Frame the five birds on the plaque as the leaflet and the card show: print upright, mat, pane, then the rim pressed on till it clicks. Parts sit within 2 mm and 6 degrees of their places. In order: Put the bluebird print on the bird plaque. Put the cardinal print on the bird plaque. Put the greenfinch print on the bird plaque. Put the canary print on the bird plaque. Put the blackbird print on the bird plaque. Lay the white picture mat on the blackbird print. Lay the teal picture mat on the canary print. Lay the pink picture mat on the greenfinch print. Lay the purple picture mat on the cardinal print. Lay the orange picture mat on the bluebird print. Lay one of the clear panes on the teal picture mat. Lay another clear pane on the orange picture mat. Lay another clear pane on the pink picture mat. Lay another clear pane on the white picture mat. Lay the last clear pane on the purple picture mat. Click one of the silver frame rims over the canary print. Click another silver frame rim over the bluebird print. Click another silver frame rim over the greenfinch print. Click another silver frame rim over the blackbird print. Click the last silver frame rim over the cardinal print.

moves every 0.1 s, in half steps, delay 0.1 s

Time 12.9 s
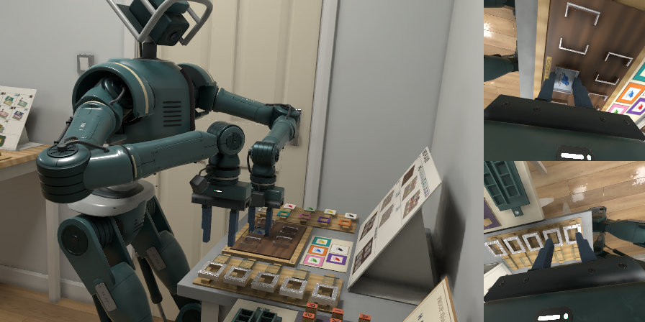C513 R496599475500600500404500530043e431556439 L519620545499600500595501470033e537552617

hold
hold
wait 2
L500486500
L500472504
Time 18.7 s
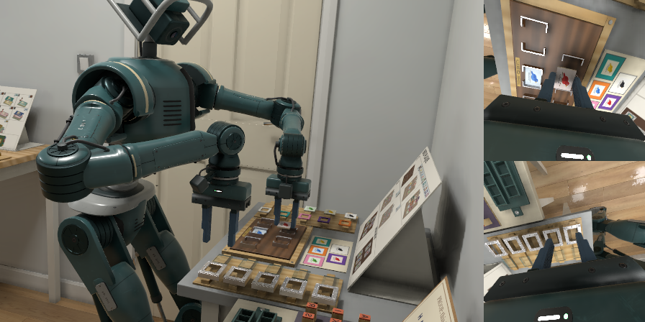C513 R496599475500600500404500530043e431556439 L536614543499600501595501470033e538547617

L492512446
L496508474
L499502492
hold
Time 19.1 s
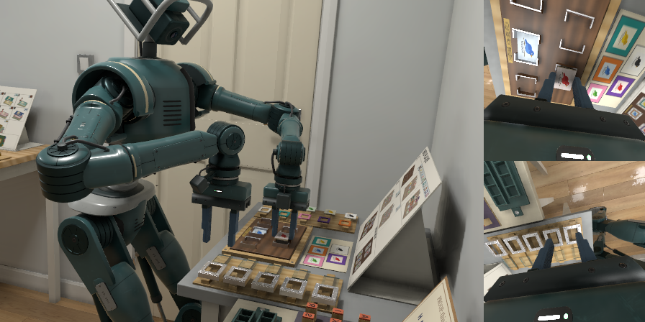C513 R496599475500600500404500530043e431556439 L534616531499600501595501470033e536549605

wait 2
L500500500
L500504500
L498510498
L498514498
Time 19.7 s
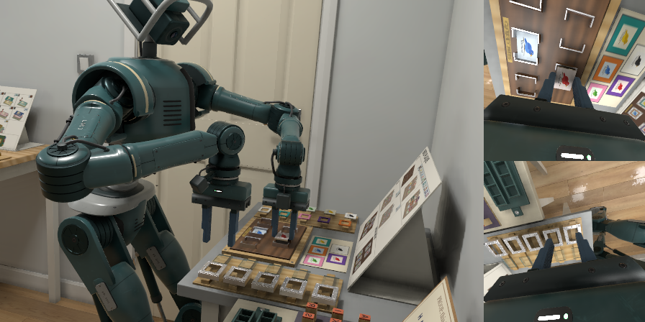C513 R496599475500600500404500530043e431556439 L534616531499600500595501470033e536549605

L500512498
L500510500
L500510500
L500510500
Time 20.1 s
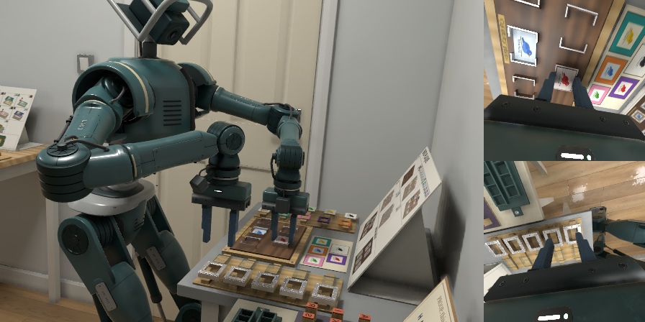C513 R496599475500600500404500530043e431556439 L534618530499600500595501470033e535551604

L500508500
hold
L500502500
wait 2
L500502500500500500510
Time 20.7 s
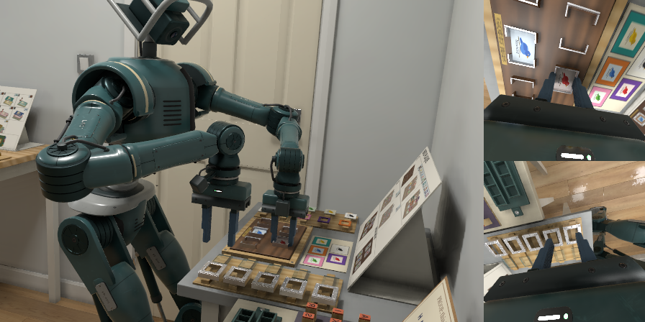C513 R496599475500600500404500530043e431556439 L534620530499600500595501470033e535551604

hold
hold
hold
hold
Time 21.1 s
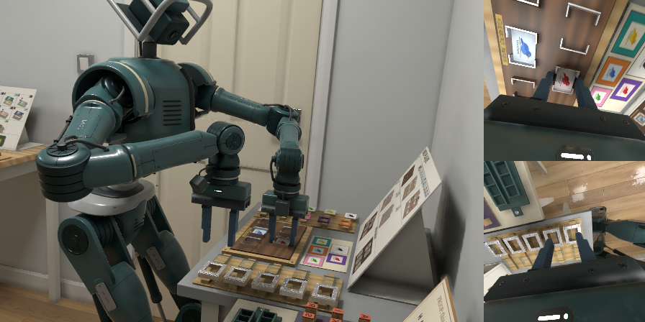C513 R496599475500600500404500530043e431556439 L533620530499600500595501470043e535551604

hold
L500486500
L502470504
L507466518
L516474537
L526484564e514482567
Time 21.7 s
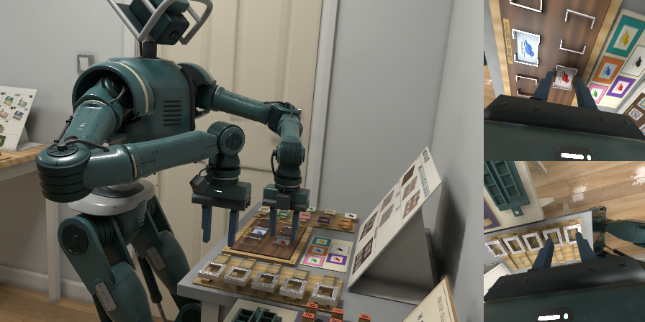C513 R496599475500600500404500530043e431556439 L534615532499600500595501470043e536549606

L534490588e514482589
L539494600e508486598
L539498600e502488592
L539500600e496488590
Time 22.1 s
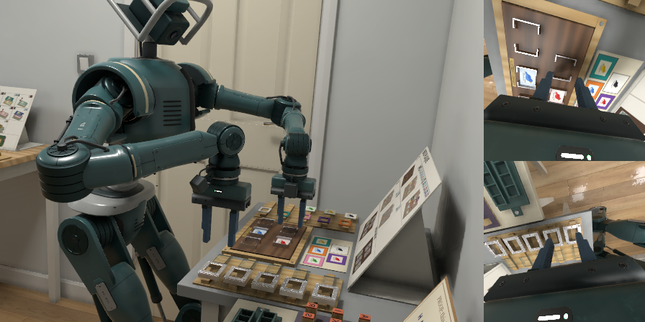C513 R496599475500600500404500530043e431556439 L541613549499600500595501470043e538546623

L538500598e490490587
L539500600e484494585
L539500600
L539502600
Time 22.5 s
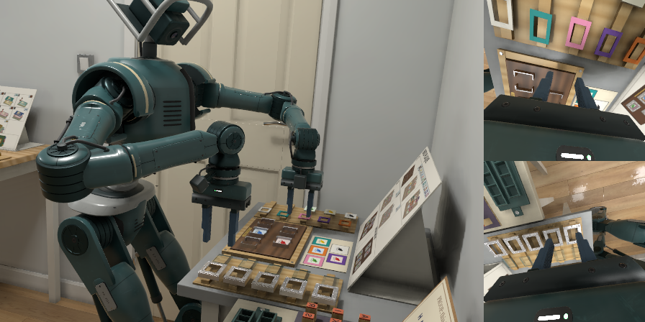C513 R496599475500600500404500530043e431556439 L549613570499600500595501470043e536543643

L538500598
L538502598502500500500
L536504596
L529506576
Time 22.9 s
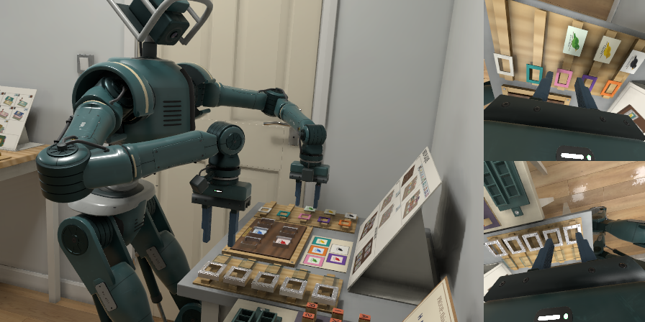C513 R496599475500600500404500530043e431556439 L557613591499600500595501470043e530542659

L519504553
L510502527
hold
hold
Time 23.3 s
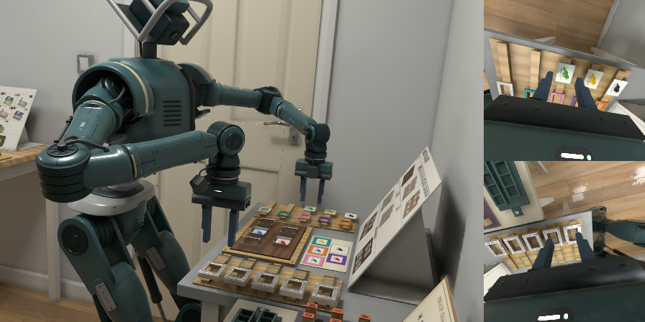C513 R496599475500600500404500530043e431556439 L562614603499600500595501470043e526542667

hold
L502508498
L502518498
L502522498
L500522500
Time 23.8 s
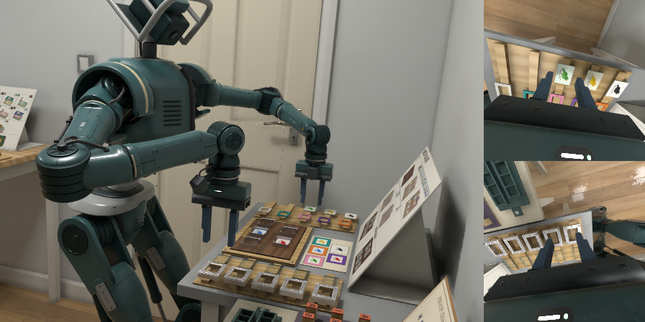C513 R496599475500600500404500530043e431556439 L562615603499600500595501470043e526543666

L500518500
L500514500
L500508500
L500504500
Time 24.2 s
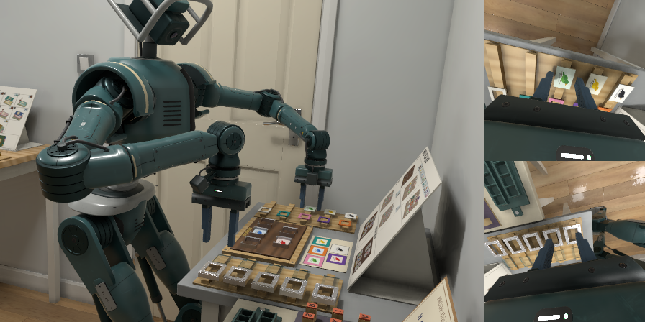C513 R496599475500600500404500530043e431556439 L562619603499600500595501470043e526544665

L500502500
L500502500500500500485
hold
hold
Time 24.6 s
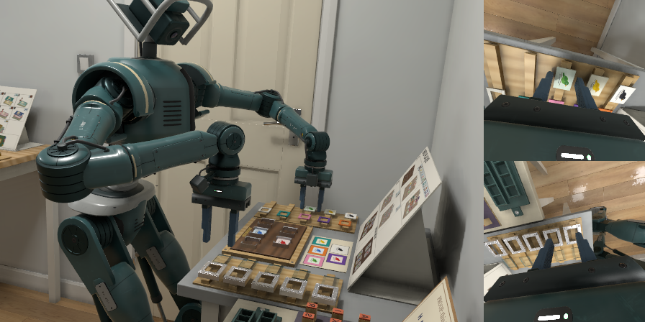C513 R496599475500600500404500530043e431556439 L562620603499600500595501470043e526545665

hold
hold
L500498500500500500494
hold
hold
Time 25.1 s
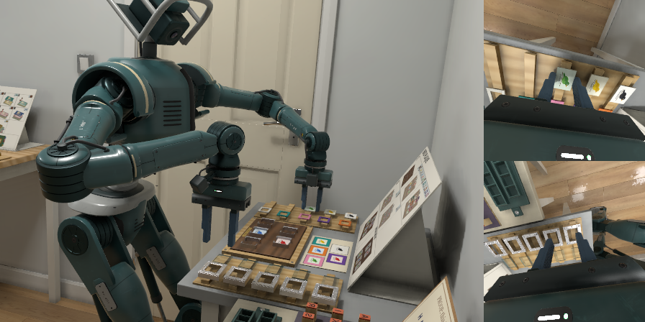C513 R496599475500600500404500530043e431556439 L562620603499600500595501470033e526545665

hold
L500486500
L498472498
L489468485
L478476465e511486485
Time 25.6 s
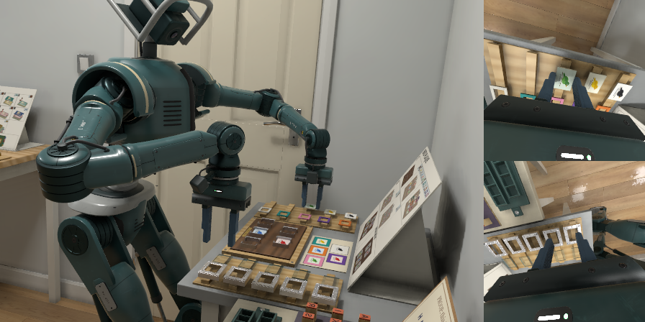C513 R496599475500600500404500530043e431556439 L562617602499600500595501470033e526543666

L462484438
L450490417
L444494407
L442498408
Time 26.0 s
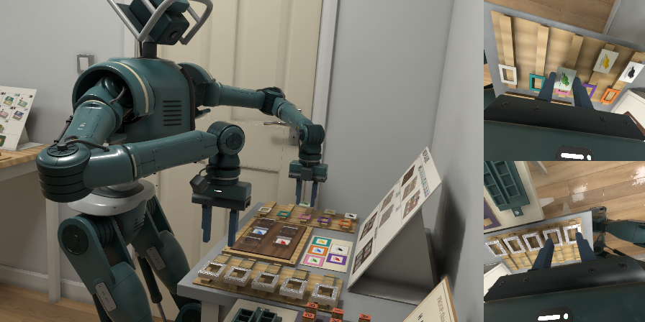C513 R496599475500600500404500530043e431556439 L554613591499600501595501470033e530542660

L440500410
L442500410498500500500
L442500408
L442500410e518504413
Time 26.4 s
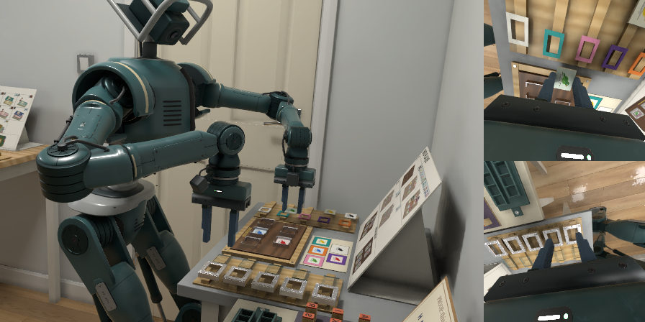C513 R496599475500600500404500530043e431556439 L542613571499600501595501470033e535545645

L442500408
L444500407
L444502409
L442504410
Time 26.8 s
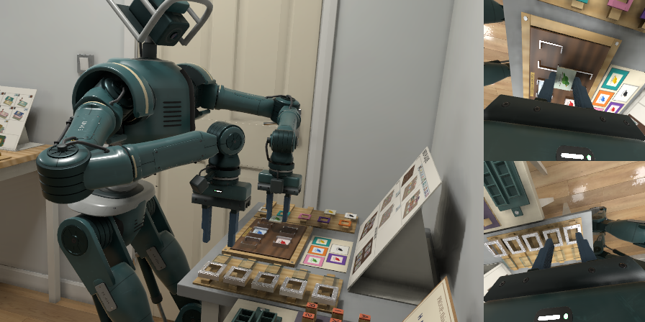C513 R496599475500600500404500530043e431556439 L530613552499600501595501470033e538546625

L440506410
L444508413
L455510431
L469510452
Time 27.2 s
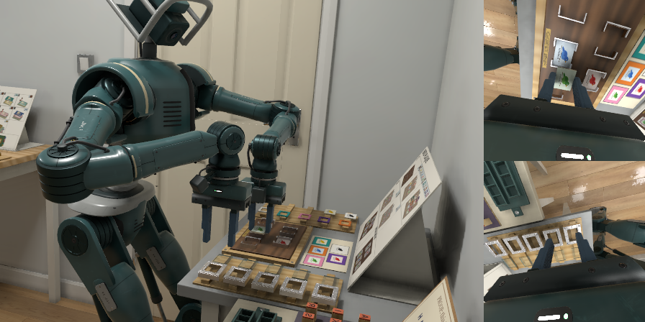C513 R496599475500600500404500530043e431556439 L518614533499600501595501470033e536549605

L484506477
hold
hold
hold
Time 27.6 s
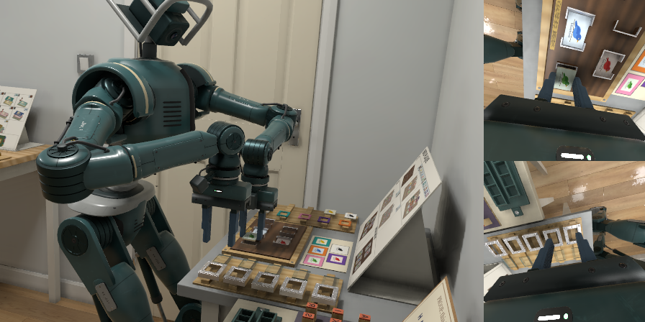C513 R496599475500600500404500530043e431556439 L513615526499600501595501470033e533550598

hold
hold
L500504500
L500510500
L500512500
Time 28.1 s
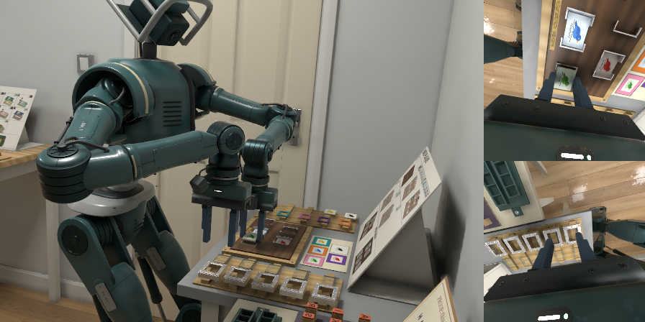C513 R496599475500600500404500530043e431556439 L513616527499600501595501470033e533550598

L502512500
L502512500
L500512500
L500510498
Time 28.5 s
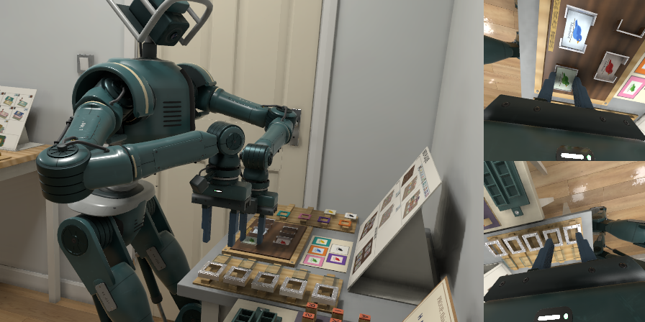C513 R496599475500600500404500530043e431556439 L514619527499600501595501470033e533552598

L500508498
L500506500
hold
hold
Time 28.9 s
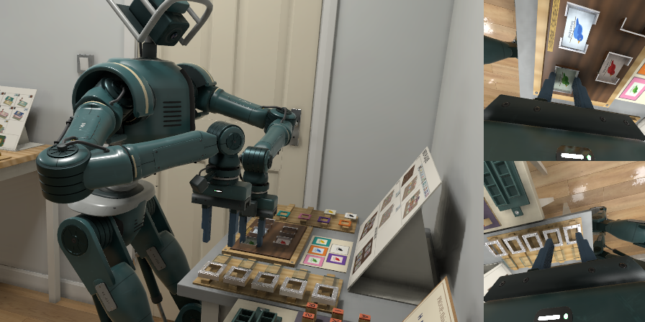C513 R496599475500600500404500530043e431556439 L514620526499600500595501470033e533553598

hold
hold
L500500500500500500510
hold
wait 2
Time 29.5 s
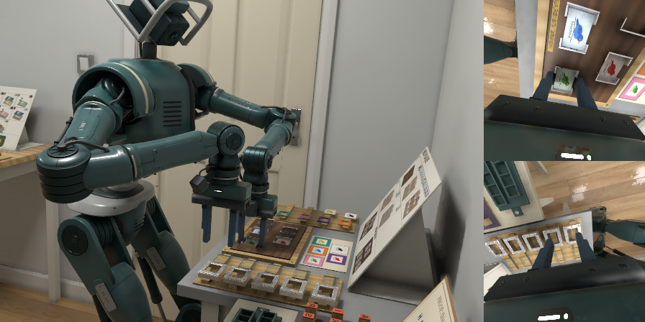C513 R496599475500600500404500530043e431556439 L514620526499600500595501470043e533553598

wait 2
L500486500
L502470502
L513468515
L528476534
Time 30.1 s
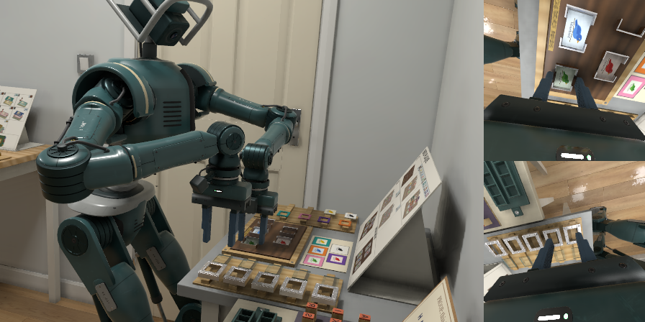C513 R496599475500600500404500530043e431556439 L514617527499600500595501470043e533551598

L552484559
L567488576
L576494583
L578498585
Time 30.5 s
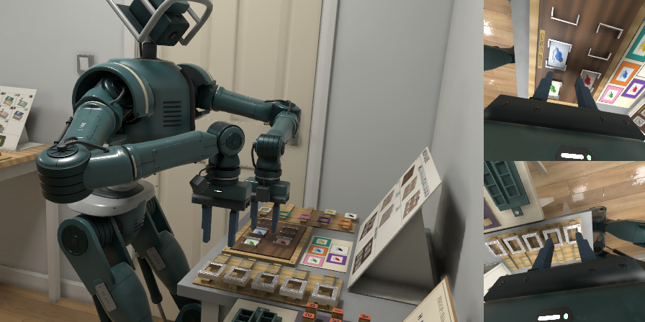C513 R496599475500600500404500530043e431556439 L523613538499600500595501470043e537548611

L576500585
L576500587
L574500585502500500500
L576500585
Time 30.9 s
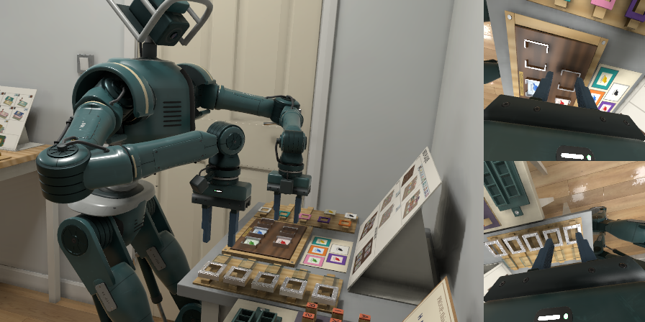C513 R496599475500600500404500530043e431556439 L540613556499600500595501470043e538546630

L576500585
L578500587
L576502587
L576502585
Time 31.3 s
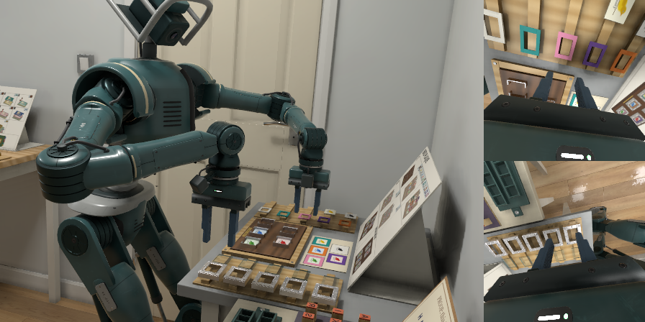C513 R496599475500600500404500530043e431556439 L556613574499600500595501470043e536544645

L574502585
L572504584e490490529
L556504564
L541504543
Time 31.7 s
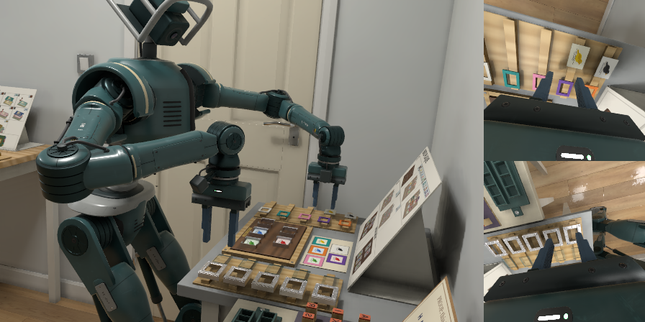C513 R496599475500600500404500530043e431556439 L572613592499600500595501470043e532543654

L522502523
L507500508
hold
hold
